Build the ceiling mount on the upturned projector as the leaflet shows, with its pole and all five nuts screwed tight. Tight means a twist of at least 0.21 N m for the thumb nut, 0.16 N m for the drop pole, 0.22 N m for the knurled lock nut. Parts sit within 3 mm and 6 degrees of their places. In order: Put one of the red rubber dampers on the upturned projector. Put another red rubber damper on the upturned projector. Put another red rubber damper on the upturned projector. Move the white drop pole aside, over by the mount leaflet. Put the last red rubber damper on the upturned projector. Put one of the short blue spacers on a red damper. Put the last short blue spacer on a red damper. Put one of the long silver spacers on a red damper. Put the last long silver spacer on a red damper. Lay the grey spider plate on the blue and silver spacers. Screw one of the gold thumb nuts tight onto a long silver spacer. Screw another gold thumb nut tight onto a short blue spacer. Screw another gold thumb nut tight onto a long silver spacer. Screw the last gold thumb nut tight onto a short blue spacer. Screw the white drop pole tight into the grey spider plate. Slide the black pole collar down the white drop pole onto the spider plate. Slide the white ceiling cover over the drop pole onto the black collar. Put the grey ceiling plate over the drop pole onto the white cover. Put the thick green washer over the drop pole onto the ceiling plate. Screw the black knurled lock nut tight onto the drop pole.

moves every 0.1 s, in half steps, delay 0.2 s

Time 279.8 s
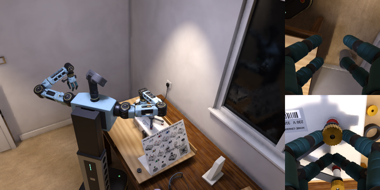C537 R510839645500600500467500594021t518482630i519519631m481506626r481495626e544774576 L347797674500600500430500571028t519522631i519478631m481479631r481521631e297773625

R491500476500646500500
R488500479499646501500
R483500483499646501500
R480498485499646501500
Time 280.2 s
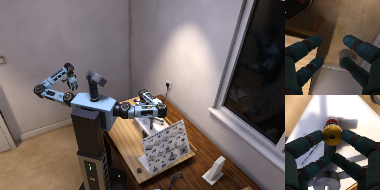C537 R510839641500600500546500589021t518482630i519519631m481506626r481495626e544774573 L347797674500600500430500571028t519522631i519478631m481479631r481521631e297773625

R479500490500646500500e498496504 Le500500500
R477500494500646500500e500494508
R477500500500646500500
R479500504500638500500
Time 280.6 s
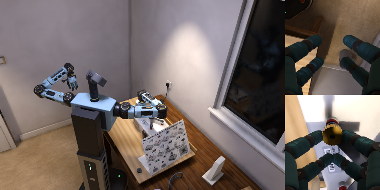C537 R507839639500600500596500527021t518482630i519519631m481506626r481495626e544775572 L347797674500600500430500571028t519522631i519478631m481479631r481521631e297773625

R486500503500600500500
R493500501500556500500
hold
hold
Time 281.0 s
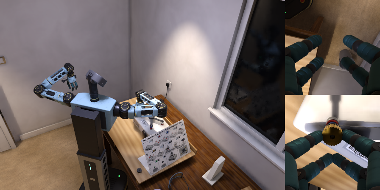C537 R504839639500600500589500454021t518482630i519519631m481506626r481495626e544774575 L347797674500600500430500571028t519522631i519478631m481479631r481521631e297773625

hold
hold
Rt500509497i499485495m500493497r500507497
R503500497500490500500t500501500i500501500m500501500r500501500
R509500495500454500500t500498500i500502500m500502500r500498500
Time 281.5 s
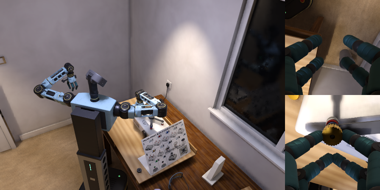C537 R503839639500600500584500446021t518482630i519519631m481506626r481495626e544774575 L347797674500600500430500571028t519522631i519478631m481479631r481521631e297773625

R514500492500412500500t500496500i500504500m500504500r500496500
R520500492501378501500t500492500i500507500m500512502r500487502
R523498495501362501500t500492500m500514503r500485503
R523498500500356500500t500497500i500503500m500513503r500486503
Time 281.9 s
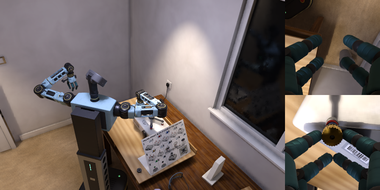C537 R505839639500600500596500472028t518478631i519522631m481509627r481491627e544775574 L347797674500600500430500571028t519522631i519478631m481479631r481521631e297773625

R523498506500356500500m500509502r500491502e500494497 Le503500500
R520500509500356500500m500506501r500494501e500492503
R517498514500354500500m500504501
R514498517501354499500r500498501
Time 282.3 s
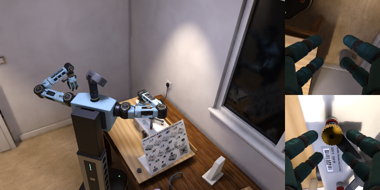C537 R508839639499600500587501549037t518473631i519527631m481523630r481476630e544775572 L347797674500600500430500571028t519522631i519478631m481479631r481521631e297773625

R510498519501354499500
R505500520503354500500
R501500521501354501500
R495498521500356500500e497494525
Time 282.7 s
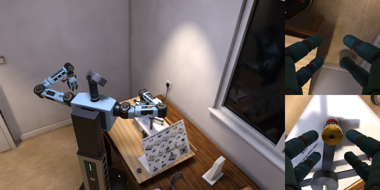C537 R511839642500600500524500597037t518473631i519527631m481526631r481474631e544774574 L347797674500600500430500571028t519522631i519478631m481479631r481521631e297773625

R491500520500356500500e497494528
R487498518501354499500e495492527
R484500515501354499500e497496525
R480498511501354499500e497496523
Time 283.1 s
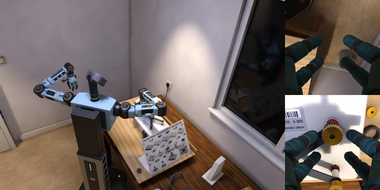C537 R510839646499600500446500584037t518473631i519527631m481526631r481474631e544774577 L347797674500600500430500571028t519522631i519478631m481479631r481521631e297772625

R479498507500356500500e498498518
R476498501500356500500e497496517
R477498497500356500500
R478498491501354501500
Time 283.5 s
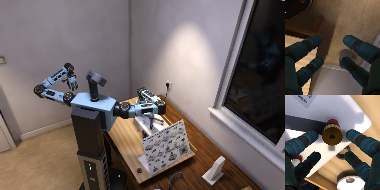C537 R507839648500600500402500518037t518473631i519527631m481526631r481474631e544773581 L347797674500600500430500571028t519522631i519478631m481479631r481521631e297773625

R479498487501354501500
R482498484501354501500
R485500481501354499500
R488500479501356499500e500496492
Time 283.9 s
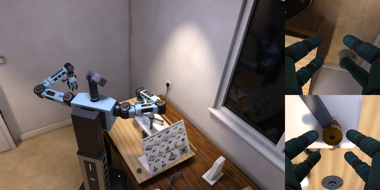C537 R503839647499600500420499441037t518473631i519527631m481526631r481474631e543773582 L347797674500600500430500571028t519522631i519478631m481479631r481521631e297773625

R492500477501356499500e503496486
R498498474500356500500e502496484
R502498476500362500500e503500480
R503498480500400500500
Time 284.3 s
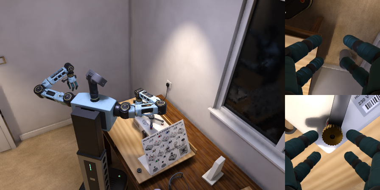C537 R501839644500600500488500401037t518473631i519527631m481526631r481474631e544773581 L347797674500600500430500571028t519522631i519478631m481479631r481521631e297773625

R503500489500444500500
R500500494500478500500
hold
hold
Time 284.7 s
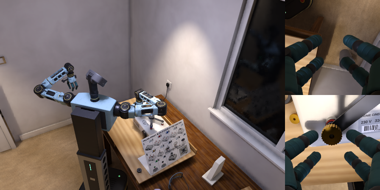C537 R502839641500600500540500408037t518473631i519527631m481526631r481474631e544773578 L347797674500600500430500571028t519522631i519478631m481479631r481521631e297773625

hold
Rt500511501i500488500m500488500r500512500
R500500497500502500500
R500500500500504500500t500511500i500489500m500489500r500511500
R500500500500512500500t501504498i500493497m500495498r500506497
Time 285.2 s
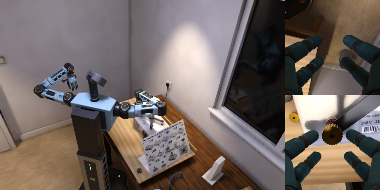C537 R502839641500600500541500409033t518476631i519524631m481524631r481476631e544773578 L347797674500600500430500571028t519522631i519478631m481479631r481521631e297773625

R497500506500546500500t501510495i500482492m500488494r500513493
R497500511500586500500t500516492i500473486m500480489r500520488
R498498518500620500500
R502498520500636500500t500519492i500472486m500486492r500514493e495496521
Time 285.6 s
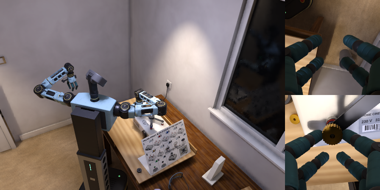C537 R501839641500600500534500406022t519481631i519519631m481512629r481489629e544773579 L347797674500600500430500571028t519522631i519478631m481479631r481521631e297773625

R507498521500642500500m500486493r500513494e497494517
R510498519500644500500e497492514
R515498516500646500500
R518498513500646500500
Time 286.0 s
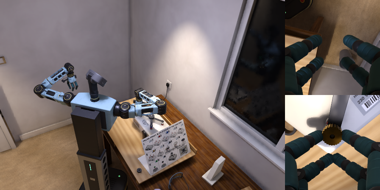C537 R501839645499600500465499406021t518481630i519519631m481506626r481495626e543773582 L347797674500600500430500571028t519522631i519478631m481479631r481521631e297772625

R521498508499646499500
R523498503499646499500
R524498499499646499500
R523498495501646499500e500498489
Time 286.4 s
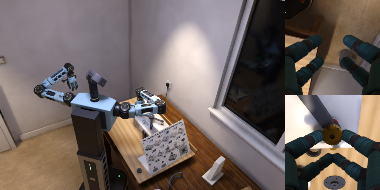C537 R504839648499600500408499461021t518481630i519518631m481506627r481495626e543773582 L347797674500600500430500571028t519522631i519478631m481479631r481521631e297773625

R523498489501644499500
R520498486500644500500
R517498481500644500500
R513498479500646500500
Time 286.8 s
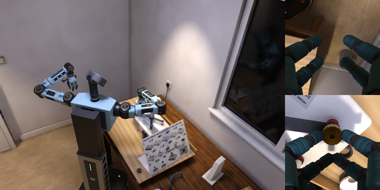C537 R508839648500600500409500541021t518481630i519518631m481506627r481495626e544773580 L347797674500600500430500571028t519522631i519478631m481479631r481521631e297773625

R510498476500646500500
R503498475500646500500
R499500473499646501500e502498482
R495500474499646501500
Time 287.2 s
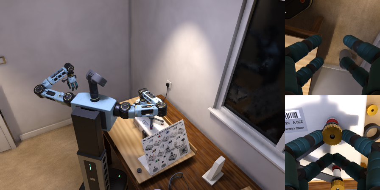C537 R510839645500600500467500594021t518481630i519519631m481506627r481495626e544774576 L347797674500600500430500571028t519522631i519478631m481479631r481521631e297773625

R491498476499646501500
R485498478500644500500
R482498481500644500500
R480500485500646500500
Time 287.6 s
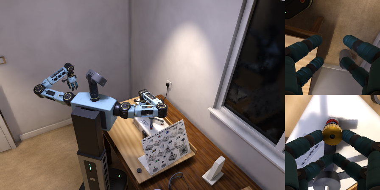C537 R510839641500600500546500589021t518482630i519519631m481506627r481495626e544774573 L348797674500600500430500571028t519522631i519478631m481479631r481521631e297772625

R479498490500646500500
R476498495500646500500e500496511 Le501502501
R477500500500646500500e500496517
R479500504500638500500e500496520
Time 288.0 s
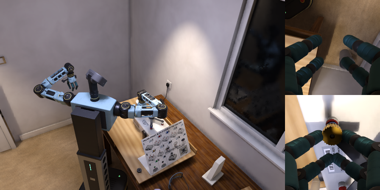C537 R507839638500600500596500527021t518481630i519519631m481506627r481495626e544775572 L347797674500600500430500571028t519522631i519478631m481479631r481521631e297772625

R484498504500600500500t500518493i501471486e497498514
R491498503500556500500e497498508
hold
hold
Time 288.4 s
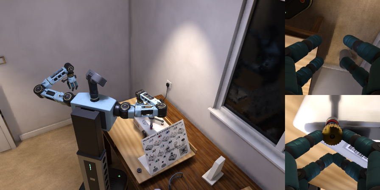C537 R504839639500600500589500454021t518482630i519519631m481506627r481495626e544774575 L347797674500600500430500571028t519522631i519478631m481479631r481521631e297772625

hold
hold
Rt500509498i501485495m500493497r500507497
R500500497501490501500t500499500i500499500m500499500r500499500
R506500494501454501500t500498500i500502500m500502500r500498500
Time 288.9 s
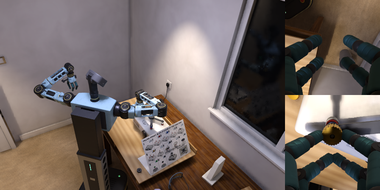C537 R503839639500600500584500446021t518481630i519519631m481506627r481495626e544774575 L347797674500600500430500571028t519522631i519478631m481479631r481521631e297773625

R513500493500412500500t500496500i500504500m500504500r500496500
R521500493500378500500t500492500i500507500m500513502r500488502
R524498496500362500500i500507499m500515502r500485503
R523498500500356500500t500497500i500504499m500513502r500486503
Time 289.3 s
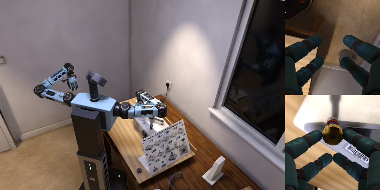C537 R504839639500600500596500472028t518478631i519522632m481509627r481491627e544774574 L347797674500600500430500571028t519522631i519478631m481479631r481521631e297773625

R521500505500356500500i500501500m500509502r500490502
R520500509500356500500e500494503 Le503500500
R518500513500356500500m500503501e498490507
R515498516500354500500m500502501r500498501
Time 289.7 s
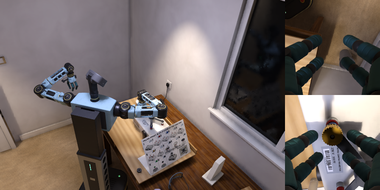C537 R508839639500600500587500549038t518473631i519527631m481524630r481476630e544775572 L347797674500600500430500571028t519522631i519478631m481479631r481521631e297773625

R510498519500354500500
R505498520500354500500
R501500521501354501500
R495500521501354501500
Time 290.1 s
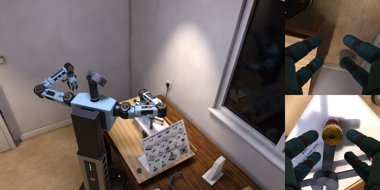C537 R510839642500600499524501597038t518473631i519527631m481526631r481474631e544774574 L347797674500600500430500571028t519522631i519478631m481479631r481521631e297773625

R491500520503354500500
R487500518501356499500e495492524
R484498515501356499500
R480498511500354500500
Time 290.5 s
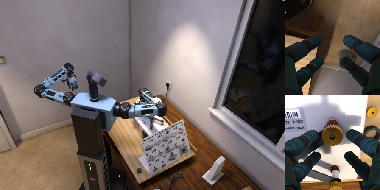C537 R510839646499600500446500584038t518473631i519527631m481526631r481474631e544774577 L347797674500600500430500571028t519522631i519478631m481479631r481521631e297773625

R479498507500354500500
R477498502500354500500
R477500497500356500500
R478500491500356500500e497494508
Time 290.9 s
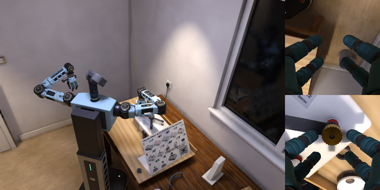C537 R507839648500600500402500518038t518473631i519527631m481526631r481474631e544773581 L347797674500600500430500571028t519522631i519478631m481479631r481521631e297773625

R478500488501354501500
R482498484501354501500
R483498480500354500500
R489498477500356500500
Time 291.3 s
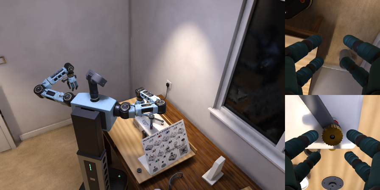C537 R503839647500600500420500441038t518473631i519527631m481526631r481474631e543773583 L347797674500600500430500571028t519522631i519478631m481479631r481521631e297773625

R493500476500356500500
R498500474500356500500e502498482
R502500476500362500500e503496480
R502498482501400501500
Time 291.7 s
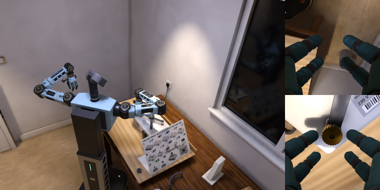C537 R501839644500600500488500401038t518473631i519527631m481526631r481474631e544774581 L347797674500600500430500571028t519522631i519478631m481479631r481521631e297773625

R502498490500444500500
R500500494500478500500
hold
hold
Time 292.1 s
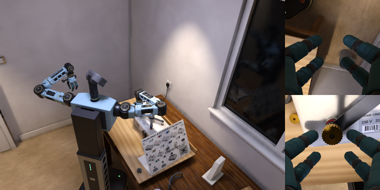C537 R502839641500600500540500408038t518473631i519527631m481526631r481474631e544773578 L347797674500600500430500571028t519522631i519478631m481479631r481521631e297773625

hold
Rt500511500i500488500m500488500r500512500
R500500497500502500500i500487500m500487500
R500500497500504500500t500511500i500488500r500511500
R500500500500512500500t500503498i500493497m500494497r500505497
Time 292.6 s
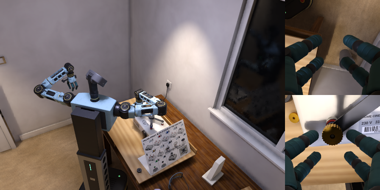C537 R502839641500600500541500409033t518476631i519525631m481524631r481476631e544773578 L347797674500600500430500571028t519522631i519478631m481479631r481521631e297773625

R498500504500546500500t500510495i500483492m500487493r500513493
R498500513501588501500t500516492i500474486m500480488r500520488
R498498518501620501500i500474487
R502498520500638500500t500518493i500473487m500487493r500514493
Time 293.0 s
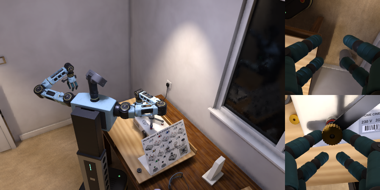C537 R501839641500600500534500406023t518480631i519519631m481511629r481488629e544773579 L347797674500600500430500571028t519522631i519478631m481479631r481521631e297773625

R507498521500644500500m500487494r500513494e495492518
R511498520500646500500
R515498516500646500500
R518498513500646500500
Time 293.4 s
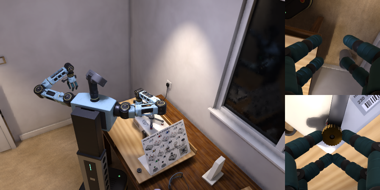C537 R501839645499600500464500407021t518481630i519518631m481505626r481494626e543774581 L347797674500600500430500571028t519522631i519478631m481479631r481521631e297773625

R522498509500648500500
R523498503500648500500
R524498499500648500500
R524498493499646499500e500498489
